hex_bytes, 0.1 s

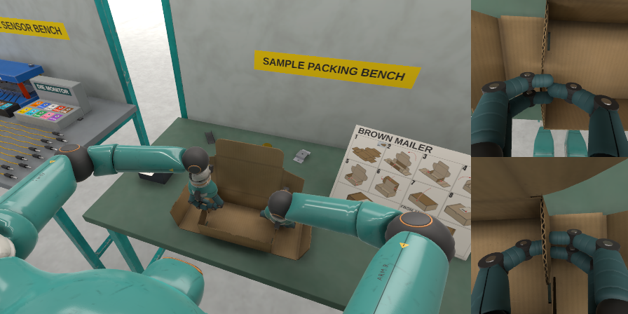R 135 733 522, 10 90 43, 96 3 -29, 0, tips 0 -9 128, 12 6 129, -12 6 131. L -101 681 538, 5 99 12, 95 -1 -31, 0, tips 0 6 128, 12 -4 130, -12 -2 127. Base. Camera 752, -1 65 76, 100 1 0

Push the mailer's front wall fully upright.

800800800800800800FFF800800800800800800800800800845800845800800800FFF800800800800800800800800800800800800
